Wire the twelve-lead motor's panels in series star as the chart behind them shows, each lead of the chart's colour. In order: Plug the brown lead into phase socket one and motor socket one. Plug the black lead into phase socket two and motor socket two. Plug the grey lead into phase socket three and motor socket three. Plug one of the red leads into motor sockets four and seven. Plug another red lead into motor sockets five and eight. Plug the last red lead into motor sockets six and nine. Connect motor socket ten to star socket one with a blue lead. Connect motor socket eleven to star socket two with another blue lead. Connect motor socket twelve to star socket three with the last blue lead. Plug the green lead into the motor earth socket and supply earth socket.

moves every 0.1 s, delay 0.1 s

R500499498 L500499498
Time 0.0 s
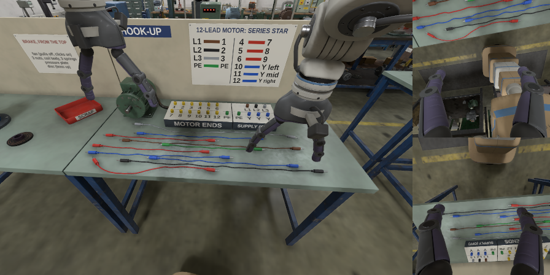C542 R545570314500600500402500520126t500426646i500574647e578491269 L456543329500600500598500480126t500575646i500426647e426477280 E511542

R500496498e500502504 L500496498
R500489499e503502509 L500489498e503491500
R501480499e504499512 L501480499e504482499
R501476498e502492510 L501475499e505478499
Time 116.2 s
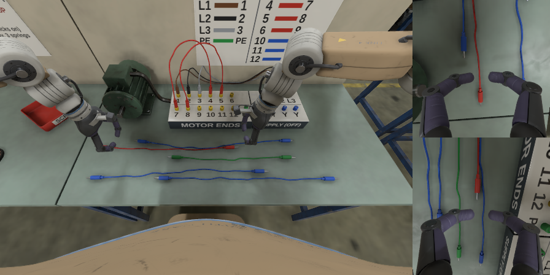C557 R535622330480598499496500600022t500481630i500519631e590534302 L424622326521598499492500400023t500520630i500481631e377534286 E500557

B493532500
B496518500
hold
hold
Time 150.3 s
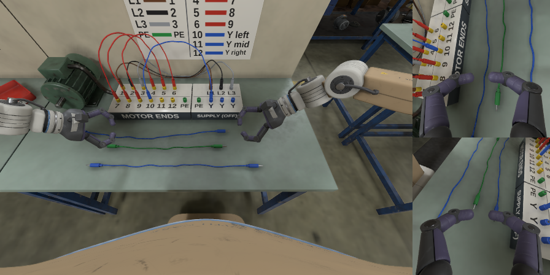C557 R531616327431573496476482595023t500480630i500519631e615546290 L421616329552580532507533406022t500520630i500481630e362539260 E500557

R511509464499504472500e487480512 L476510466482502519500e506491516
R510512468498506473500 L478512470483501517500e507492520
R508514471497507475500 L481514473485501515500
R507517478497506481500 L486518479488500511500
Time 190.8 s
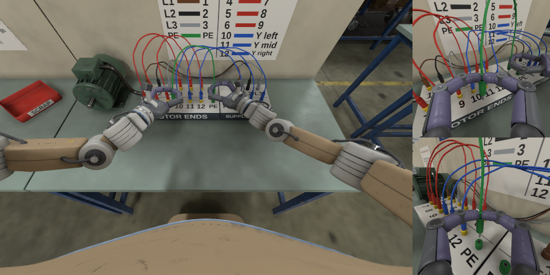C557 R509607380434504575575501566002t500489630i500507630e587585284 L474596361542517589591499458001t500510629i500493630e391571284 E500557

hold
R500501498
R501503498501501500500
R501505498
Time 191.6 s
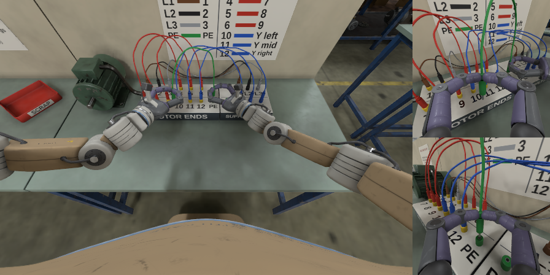C557 R509610379435504576576501565002t500489630i500508631e584586283 L474596361542517589591499458001t500510630i500493631e391571284 E500557

R500506498
R501508498
R501509498t500509495i500487492
R501510499t500508496i500488493
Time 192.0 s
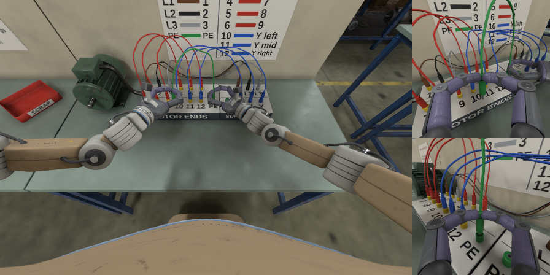C557 R508613379435503576576501565002t500489630i500508631e582587282 L474596361542517589591499458001t500510630i500493631e391571285 E500557

R501511499t500509494i500486491
R501508499t500511494i500484490
Rt500512492i500482488
Rt500513491i500480486
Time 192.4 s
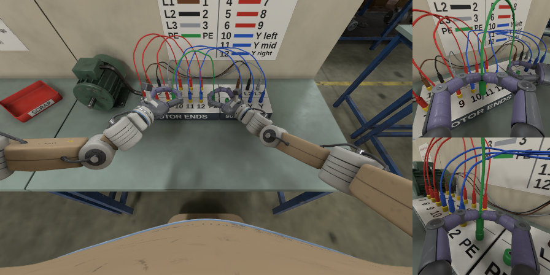C557 R508615380435502576576500566002t500489630i500507630e581587283 L474596361542517589591499458001t500510630i500493631e391571285 E500557

Rt500515490i500478484
R501507498t500514491i500479485
R501503498t500509494i500486490
R501499498t500499498i500500497
R501498498t500492500i500511500
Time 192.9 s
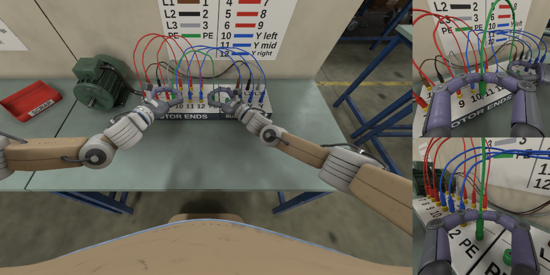C557 R508615380435503576576501565002t500489630i500507630e582587283 L474596361542517589591499458001t500510630i500493631e391571285 E500557

R502498497t500491501i500512501
R507496491t500492502i500513502e512498499
R513492484t500497501i500505501
R519488478
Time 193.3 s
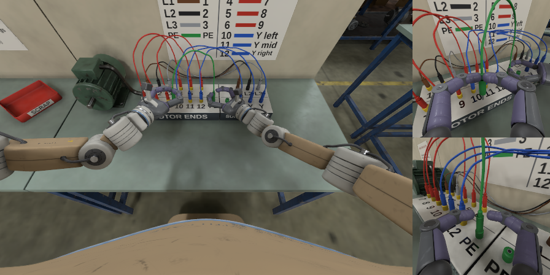C557 R510614377435504576576501565023t500480630i500519630e588587281 L474596361542517589591499458001t500510630i500493631e391570284 E500557

R523484474i500499500
R523481474
R521479476
R517482480
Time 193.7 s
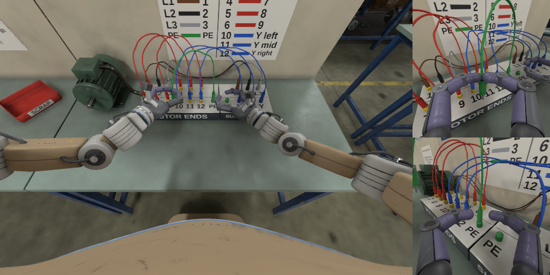C557 R519608367435504576576501565023t500480630i500519630e603586274 L474595361542517589591499458001t500510630i500493631e391570285 E500557

R513485485 L500499499
R507491491
hold
hold
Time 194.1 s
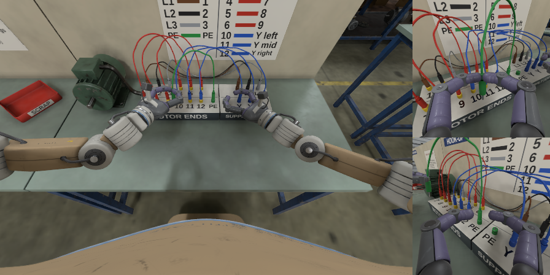C557 R523603362435504576576501565023t500480630i500519630e608584271 L474596361542517589591499458001t500510630i500493631e391571285 E500557

hold
hold
hold
B499493500
B498482500
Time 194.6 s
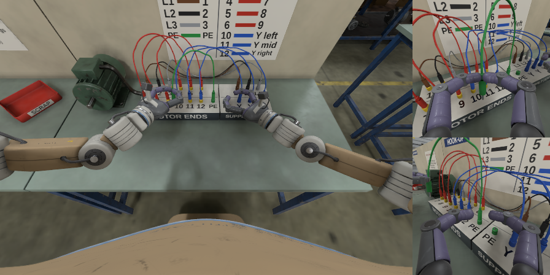C557 R524603362435504576576500565023t500480630i500519630e609584271 L474596361542517589591499458001t500510630i500493631e392571284 E500557

B496468500
B494456499
B493447499
B493440499
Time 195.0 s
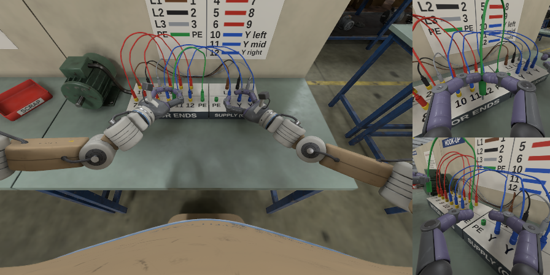C557 R524603362435504576576501565023t500480630i500519630e609584271 L475595361542517589591499458001t500510630i500493631e392571285 E500557

B492436499
B491434499
B492438499
B493442499
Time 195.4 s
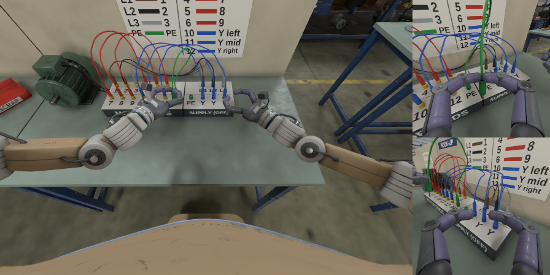C557 R523603362435504576576501565023t500480630i500519630e608584272 L474595361542517589591499458001t500510630i500493631e390571285 E500557

B494450499
B495461499
B496474499
B498487500
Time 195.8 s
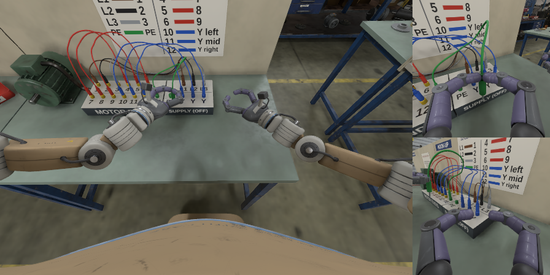C557 R523603362435504576576501565023t500480630i500519630e606584272 L473595361542518589591499458001t500510630i500493631e389570285 E500557

hold
hold
hold
hold
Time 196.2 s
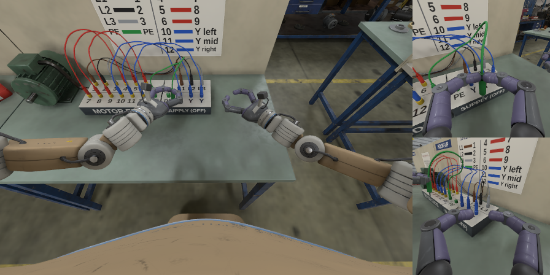C557 R523603362435504576576501565023t500480630i500519630e608584271 L474596361542517589591499458001t500510630i500493631e391571285 E500557

hold
R500498499
hold
hold
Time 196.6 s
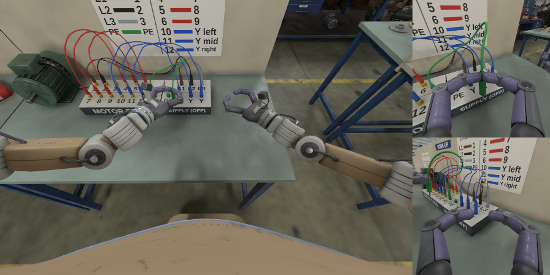C557 R523603362435504576576501565023t500480630i500519630e608584271 L474596361542517589591499458001t500510630i500493631e391571285 E500557

hold
L496490504506499501500
L490483511511497502500
L482488522513491501500
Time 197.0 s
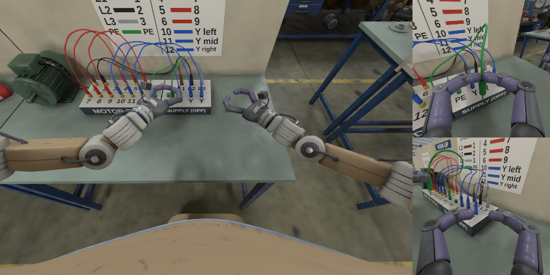C557 R523603362435504576576501565023t500480630i500519630e608584272 L472592363540511591591504459001t500510630i500493631e391571285 E500557

L477498533512485498500
L478509541507483496500t500493496i500512493e532516509
L482516542501484495500t500491495i500514491
L488522537498487496500t500490494i500516490
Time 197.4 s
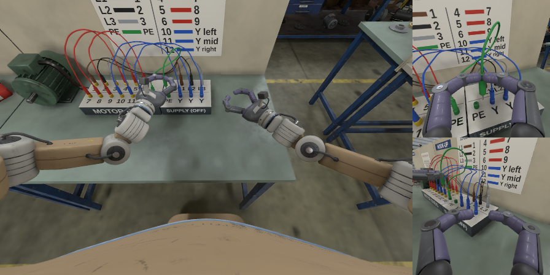C557 R523603362435504576576501565023t500480630i500519630e608584271 L463595380520500598598503480001t500510630i500493631e402577287 E500557

L493528525498491497500t500489493i500518488
L497525513498494498500t500488492i500520486
L499519505t500486491i500522484
L500509501t500487492i500520486
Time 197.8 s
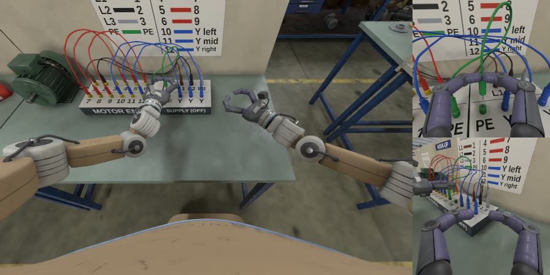C557 R523603362435504576576501565023t500480630i500519630e608584271 L461605387511502599599499489001t500510630i500493631e412582287 E500557

Lt500491494i500515490
Lt500493496i500511493
hold
hold
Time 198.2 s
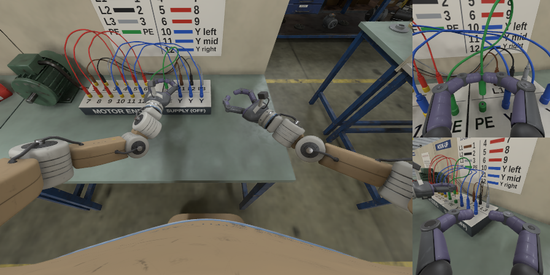C557 R523603362435504576576501565023t500480630i500519630e608584271 L461606387511503599599499489001t500510630i500492631e413583287 E500557

Li500512493
hold
L499501498
L499505498
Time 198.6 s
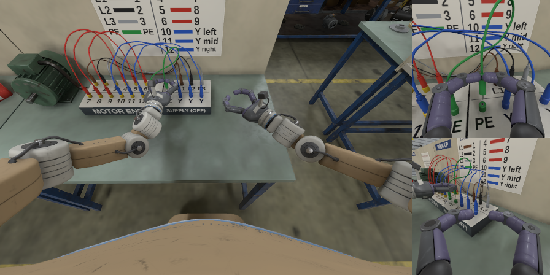C557 R523603362435504576576501565023t500480630i500519630e608584271 L461607387511503599599499489002t500510630i500492631e413583287 E500557

L499506499
L499505499501500501500
L499505499
L500506498500500500500
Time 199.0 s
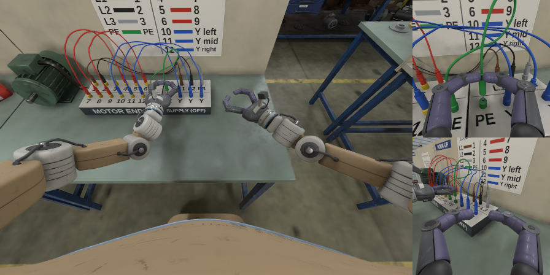C557 R523603362435504576576501565023t500480630i500519630e608584271 L461610387511502599599500489002t500510630i500492631e415584286 E500557

L500506498e505500501
L500507498
L499508498i500513492
L499509498t500491494i500515490
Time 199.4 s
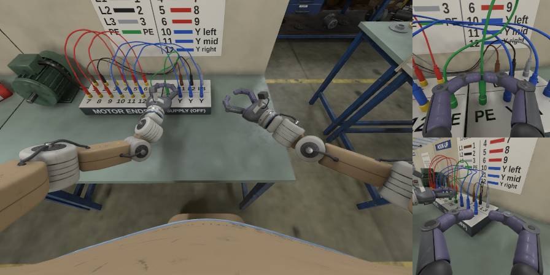C557 R523603362435504576576501565023t500480630i500519630e608584271 L461613387511502599599500489002t500510630i500492631e416585286 E500557

L500510498t500489493i500517488
L500511498t500488491i500519486
L499508499t500486491i500521485
Lt500485490i500523483
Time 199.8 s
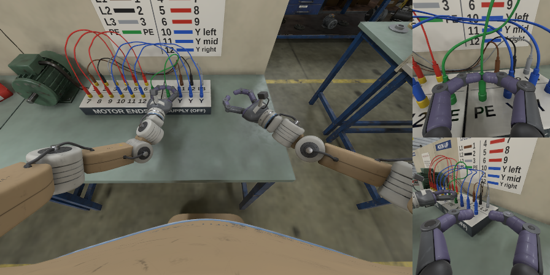C557 R523603363435504576576501565023t500480630i500519630e608584272 L461615388511501599599499489002t500510630i500492631e418586286 E500557

hold
hold
L499503499t500491494i500515490
L499499499t500498499i500503499
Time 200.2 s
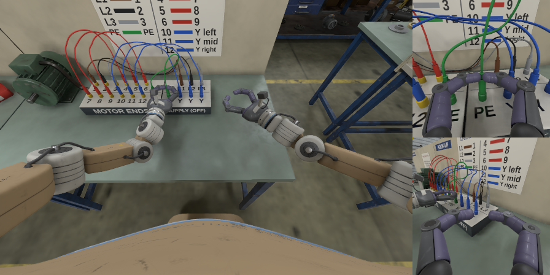C557 R523603363435504576576501565023t500480630i500519630e607584273 L461615388511502599599499489002t500510630i500492631e418586286 E500557

Lt500502500i500499500
L499498497t500501500
L499498487498500499500t500503500i500497500
L497497476495500498500t500505500i500494500e476496496
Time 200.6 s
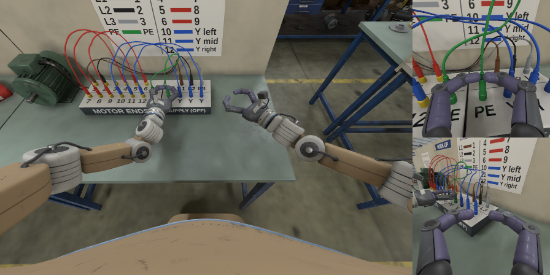C557 R523603363435504576576501565023t500480630i500519630e608584271 L461614385511504599599499489004t500512630i500491631e415586285 E500557

L495495464489501496500t500518500i500482500e463492493
L494493456484501494500t500514500e457489489
L492493451484501494500t500508499i500489499e459489486
L490494449486501496500e465492484
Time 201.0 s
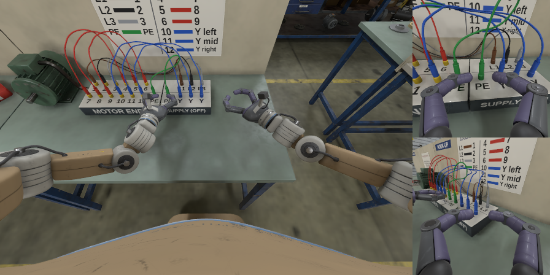C557 R523603362435504576576501565023t500480630i500519630e608584271 L459613368513523597599490489035t500527630i500475631e399582281 E500557

L489495452494501500500e477499483
L487496457502500504500
L488497468507499506500
L490498478509499507500e503518480
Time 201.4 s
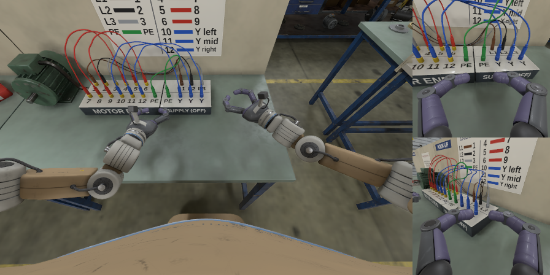C557 R523603362435504576576501565023t500480630i500519630e608584272 L454612351513525596599493488036t500526630i500474630e393584273 E500557

L494498488507499505500e503514485
hold
hold
hold
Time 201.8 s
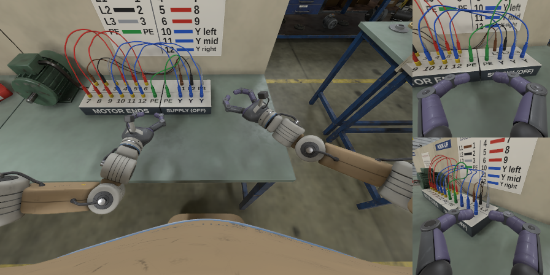C557 R523603363435504576576501565023t500480630i500519630e608584272 L452612349511520597599498489036t500526630i500474630e393587269 E500557

hold
hold
hold
hold
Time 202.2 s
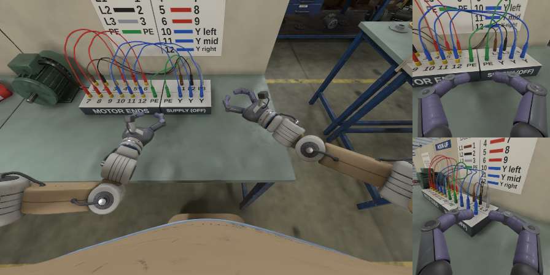C557 R523603363435504576576501565023t500480630i500519630e608584272 L452612349511520597599498489036t500526630i500474630e393587269 E500557

hold
hold
hold
hold
